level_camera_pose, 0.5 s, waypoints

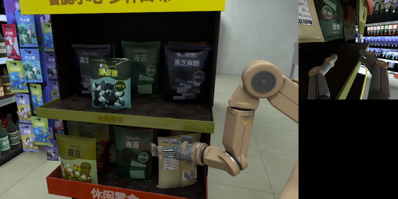R 34 342 647, -76 14 64, -65 -1 -76, 49, tips 0 -32 122, 10 31 123, -10 31 123. Camera 1082, 0 29 96, 100 0 0
R508585412424514564435499424049t500500500i500500500m500500500

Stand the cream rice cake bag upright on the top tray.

R510587415425515565434500424050
